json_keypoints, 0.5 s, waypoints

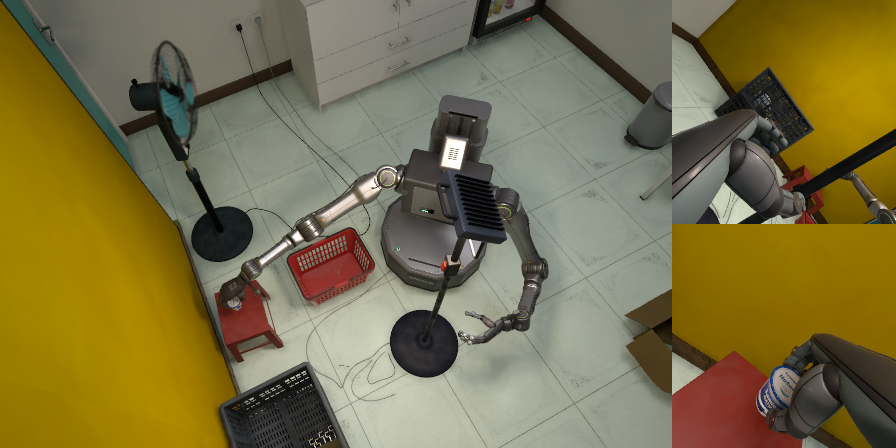R 774 -825 429, 12 -11 -99, 71 -69 16, 54, tips 18 19 148, 25 91 149, 5 91 149, -15 86 145, -33 88 130. L 578 233 532, -8 -100 0, -100 8 0, 75, tips 18 -9 148, 25 -102 149, 4 -102 149, -15 -103 145, -33 -105 130. Camera 1272 26 2496, -44 -22 -87, -32 94 -7
{"right": {"points": [759.4, -811.9, 547.0, 747.5, -799.6, 422.5, 799.9, -850.8, 434.6], "thumb": [17.8, 18.9, 147.6], "index": [25.0, 91.2, 149.1], "middle": [4.6, 90.7, 148.9], "ring": [-14.7, 86.0, 144.9], "little": [-33.2, 88.5, 129.7]}, "left": {"points": [588.1, 352.2, 532.0, 530.5, 236.7, 531.8, 625.5, 228.6, 531.7], "thumb": [17.6, -9.2, 147.8], "index": [25.4, -102.3, 149.0], "middle": [4.4, -102.5, 148.9], "ring": [-14.6, -103.0, 145.0], "little": [-32.6, -104.7, 130.0]}}

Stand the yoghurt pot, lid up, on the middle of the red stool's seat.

{"right": {"points": [759.4, -811.6, 492.5, 752.6, -804.3, 369.2, 794.8, -845.5, 379.0], "thumb": [17.9, 26.6, 146.7], "index": [24.9, 87.1, 148.1], "middle": [4.7, 87.6, 148.3], "little": [-33.1, 89.1, 129.7]}, "left": {"points": [587.6, 352.5, 477.5, 529.8, 237.0, 477.4, 625.2, 228.9, 477.4], "thumb": [17.7, -8.7, 147.6], "index": [25.4, -102.0, 149.0], "middle": [4.4, -101.9, 148.9], "little": [-32.9, -105.0, 130.0]}}
